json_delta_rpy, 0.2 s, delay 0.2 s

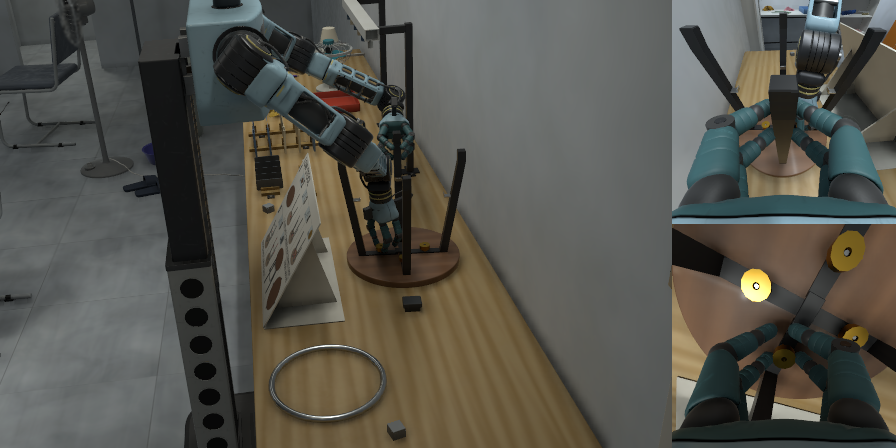R 400 27 47, 9 3 -100, 33 -94 0, 10, tips 19 -14 130, 19 12 129, -19 19 131, -19 -19 131. L 461 160 251, -14 -93 -34, -99 14 0, 14, tips 18 14 130, 19 -16 130, -19 -16 130, -19 15 130. Base. Camera 62 -1725 1025, 10 88 -46, 99 -14 -5

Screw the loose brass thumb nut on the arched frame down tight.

{"right": {"position": {"x": -3.2, "y": -6.3, "z": 0.7}, "rotation": {"roll": 0.0, "pitch": -0.4, "yaw": -23.2}, "grip": 0.00}, "left": {"grip": 0.00}}
